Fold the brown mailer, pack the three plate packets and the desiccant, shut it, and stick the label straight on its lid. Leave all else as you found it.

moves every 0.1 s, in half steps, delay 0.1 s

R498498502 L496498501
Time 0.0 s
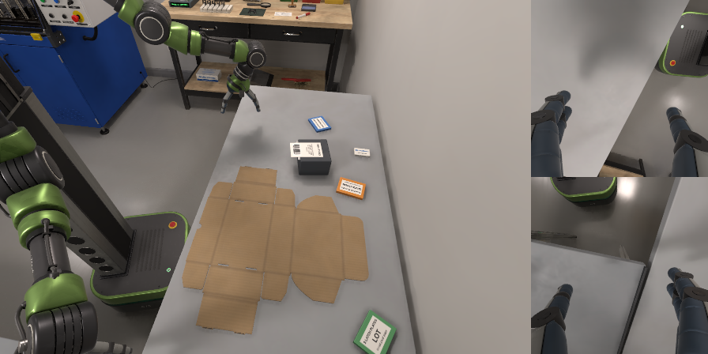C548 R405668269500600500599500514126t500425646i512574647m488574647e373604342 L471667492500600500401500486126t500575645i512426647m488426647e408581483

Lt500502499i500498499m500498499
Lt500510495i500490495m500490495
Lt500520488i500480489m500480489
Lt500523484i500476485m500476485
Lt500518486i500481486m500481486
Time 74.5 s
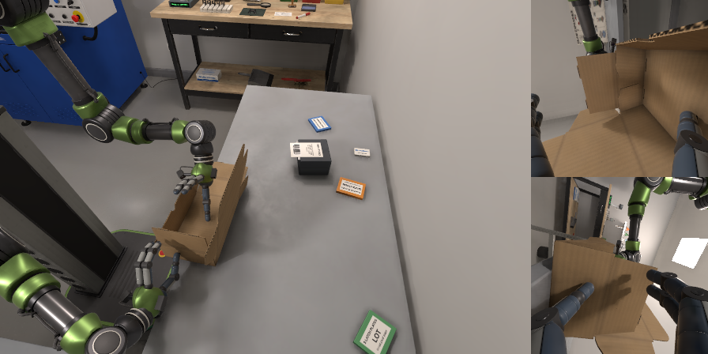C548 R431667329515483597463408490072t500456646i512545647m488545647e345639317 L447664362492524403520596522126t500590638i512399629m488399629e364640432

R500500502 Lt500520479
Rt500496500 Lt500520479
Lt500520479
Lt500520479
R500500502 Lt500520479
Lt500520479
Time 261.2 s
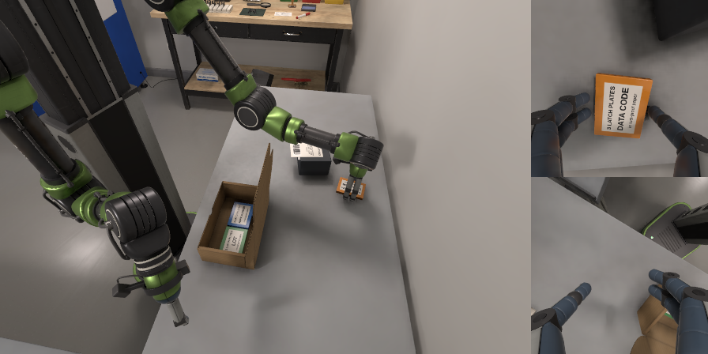C548 R450651297500600500458500591078t500452645i512548647m488547647e380638354 L573685399500600500536500593076t500547645i512453646m488455646e490619422

Lt500496500i500503500m500503500
Lt500490499i500505500m500507500
Lt500483498i500510500m500513499
Lt500482498i500511500m500514499
Lt500481497i500515499m500517498
hold
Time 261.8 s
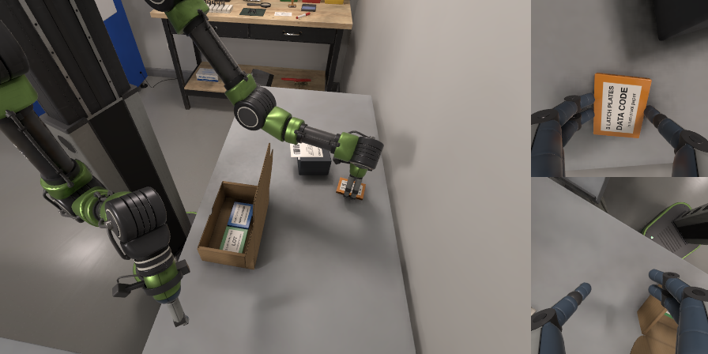C548 R450651297500600500458500591078t500452645i512548647m488547647e380638354 L573685399500600499536501593065t500541645i512459646m488459646e490619422

hold
L496498503m500517498
L496484501
L502458498500500498500
L509426489497502492500
L521400475494502485500
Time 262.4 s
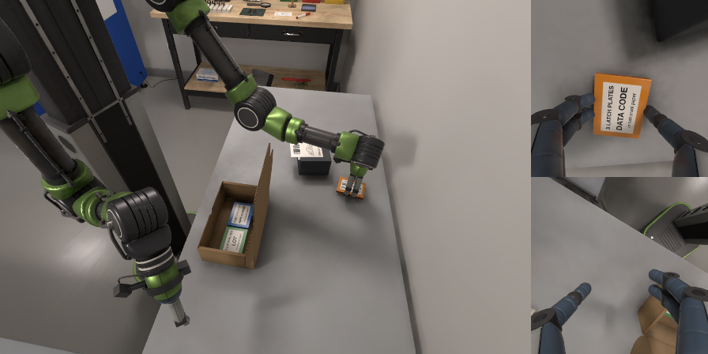C548 R451651297500600500458500591078t500452645i512548647m488547647e380638354 L573682399500600500536500593064t500541645i512460647m488459646e489619422

L531384462491504477500
L537378449488506471500
L539374442486506468500
L534372439484506468500
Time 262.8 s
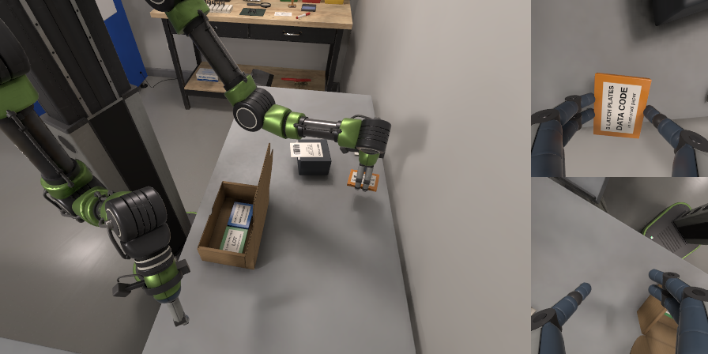C548 R450651297500600500458500591078t500452645i512548647m488547647e380638354 L578665393512599494538501592064t500541645i512460647m488459646e489619421

L528368440484506468500
L518366439484508468500
L508366440484508468500
L500366439484510468500
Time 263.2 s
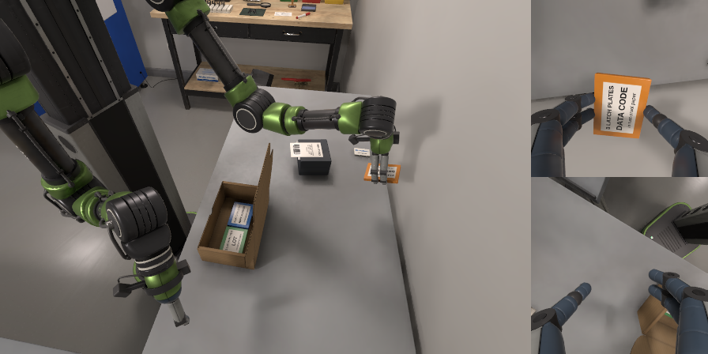C548 R451651297500600500458500591078t500452645i512548647m488547647e380638354 L583644383529595485542501591064t500541645i512460647m488459646e489618418

L492366439482510468500
L482368440482510470500
L474368441482510470500
L464370442482512472500
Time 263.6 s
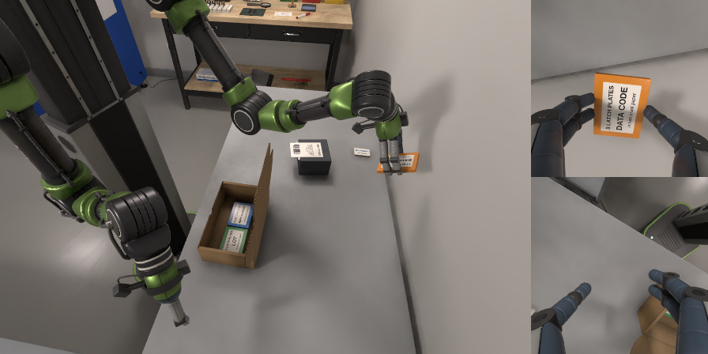C548 R450651297500600500458500591078t500452645i512548647m488547647e380638354 L582623373543586475547502588064t500541645i512460647m488459646e488617414

L456372443482512472500
L444376445482514474500
L436380444482514474500
L426386445483516476500
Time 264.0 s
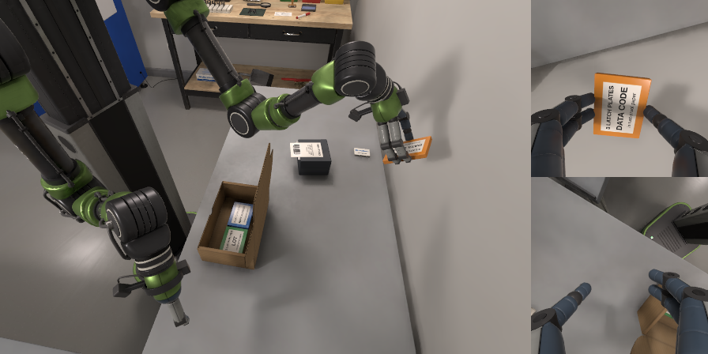C548 R450651297500600500458500591078t500452645i512548647m488547647e380638354 L576603363553576464553503585064t500541645i512460647m488459646e486616410

L416390449483516476500
L406398450483518478500
L399406451483520480500
L391416454486522484500
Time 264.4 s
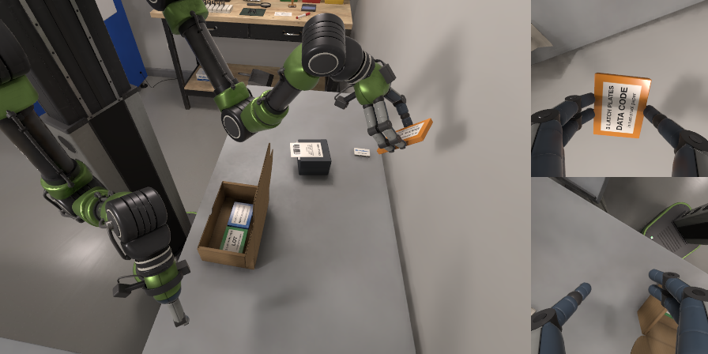C548 R450651297500600500458500591078t500452645i512548647m488547647e380638354 L563586354559565452561503579064t500541645i512460647m488460646e482616406

L383424455486524486500
L375436458488524487500
L370448461490526489500
L364464464495528493500
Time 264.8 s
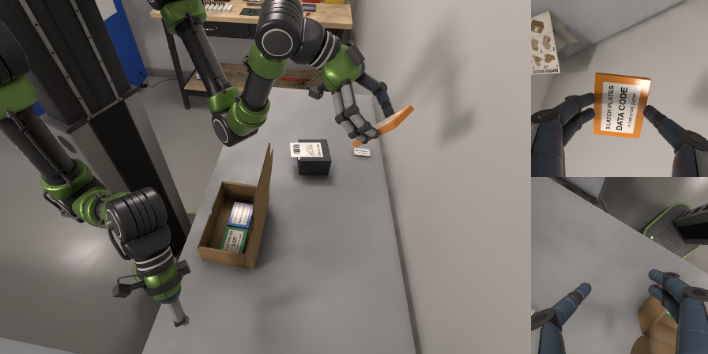C548 R450651297500600500458500591078t500452645i512548647m488547647e380638354 L545574346557557440571503571064t500541645i512460647m488460646e476617401

L360478466497530494500
L359494471501532496500
L359506475506534497500
L362524478510534501500
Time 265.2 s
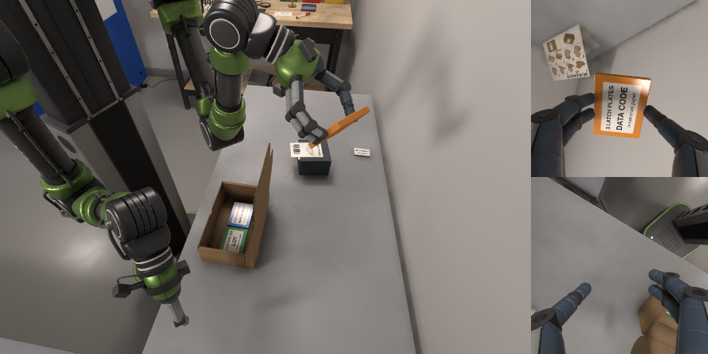C548 R450651296500600500458500591078t500452645i512548647m488547647e380638354 L523571340549554431581501558064t500541645i512460647m488460646e467619399

L364536482516536502500
L369554485520536501500
L376566491525536503500
L385578497529536502500
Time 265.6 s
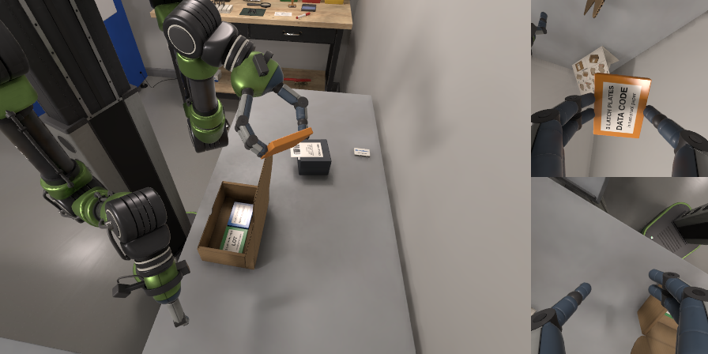C548 R450651296500600500458500591078t500452645i512548647m488547647e380638354 L501577337535560428591497542064t500541645i512460647m488460646e456623400

L394586504533534502500
L407596513536532501500
L420602517538532501500
L432608523540530501500
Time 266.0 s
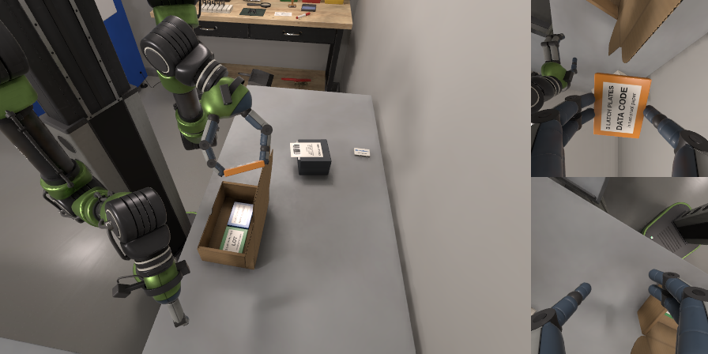C548 R450651296500600500458500591078t500452645i512548647m488547647e380638354 L485592337522573435597492524064t500541645i512460647m488459646e448628407

L443612530542528500500
L452616537542526500500
L464620545542524500500
L475622552542522500500
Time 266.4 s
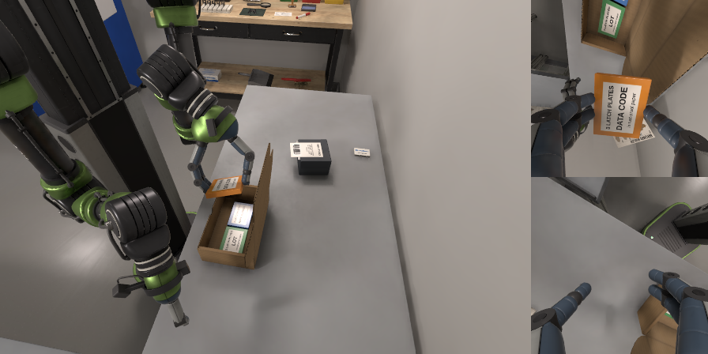C548 R450651296500600500458500591078t500452645i512548647m488547647e380638354 L476610342513586451599489506064t500541645i512460647m488459646e443633418

L484624559543522502500
L493624566543520502500
L499624571541516505500
L504622576539514505500
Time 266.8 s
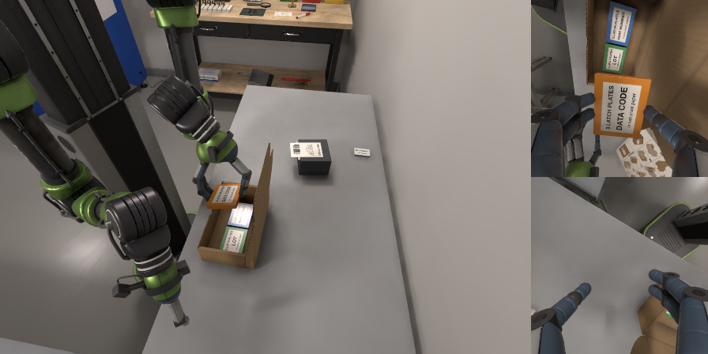C548 R450651297500600500458500591078t500452645i512548647m488547647e380638354 L473631351508595471599490492064t500541645i512460647m488459646e442636430

L509620580537512505500
L511616583533510508500
L515612581529508508500
L517610568523506507500
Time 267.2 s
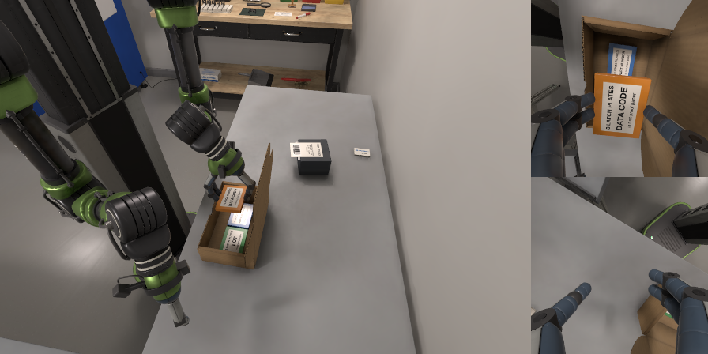C548 R450651297500600500458500591078t500452645i512548647m488547647e380638354 L474650364503599490599496484064t500541645i512460647m488459646e440638444

L517610550517504506500
L514608528
L510606513
L505592505
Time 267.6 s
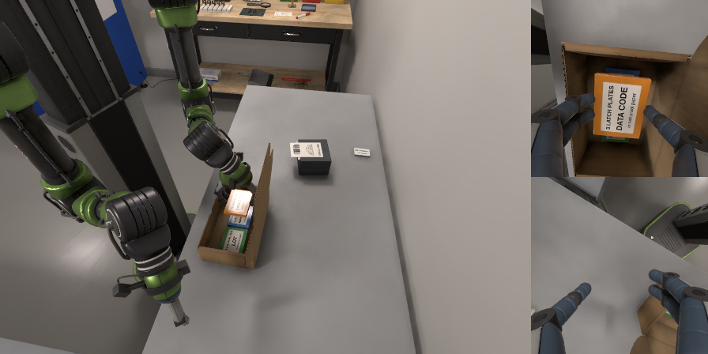C548 R450651297500600500458500591078t500452645i512548647m488547647e381638354 L477668371499600500598501481064t500541645i512460647m488460646e437638453

L502576502
L500552502
L500532502
hold
